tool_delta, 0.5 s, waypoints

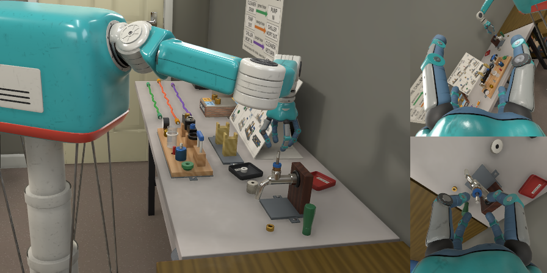R 230 463 1188, 2 100 2, 98 -3 19, 44, tips 0 -29 123, 28 0 123, 0 29 123, -29 0 123. L -472 260 1627, 90 7 -44, -44 4 -90, 126, tips 0 73 123, 73 0 123, 0 -73 123, -73 0 123. Base. Camera 1561, 2 36 93, 100 -5 0

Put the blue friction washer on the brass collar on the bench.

R497500561502499500501i499500500m500499500r501500500 L500500500 B500500500
